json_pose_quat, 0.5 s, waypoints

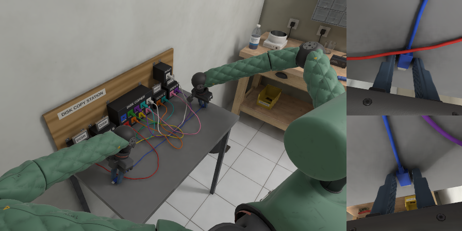R 837 -286 16, 12 -32 -94, 93 36 0, 25. L 603 332 15, -12 32 -94, -93 -36 0, 27. Camera -11 442 875, 64 -40 -65, -50 -86 3
{"right": {"position": [0.837, -0.286, 0.016], "rotation": [0.140, 0.559, 0.811, -0.099], "gripper": 0.025}, "left": {"position": [0.603, 0.332, 0.015], "rotation": [0.099, -0.811, 0.559, 0.144], "gripper": 0.027}}

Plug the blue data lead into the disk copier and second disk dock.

{"right": {"position": [0.836, -0.286, 0.014], "gripper": 0.000}, "left": {"position": [0.606, 0.325, 0.014], "rotation": [0.099, -0.811, 0.558, 0.144], "gripper": 0.000}}
